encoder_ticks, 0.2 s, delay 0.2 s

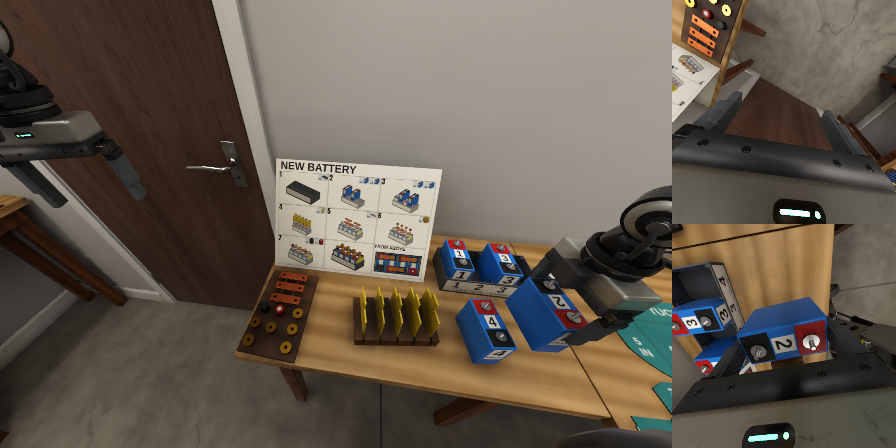R joints 105 109 -111 129 -98 88 123, 248 -428 158, -1 0 -100, -97 22 1, 100. L joints 106 53 -90 82 -82 103 -149, 490 319 322, 0 0 -100, 0 100 0, 110. Torso joints 455. Base. Camera 122 -15 534, 73 -13 -67, -17 -98 0
3239,3293,789,3512,937,3052,3451,100,3251,2646,1020,2986,1115,3222,352,110,455,0,0,2048

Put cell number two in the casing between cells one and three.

3240,3045,842,3280,1025,3056,3494,86,3250,2648,1020,2988,1115,3221,351,110,455,0,0,2048
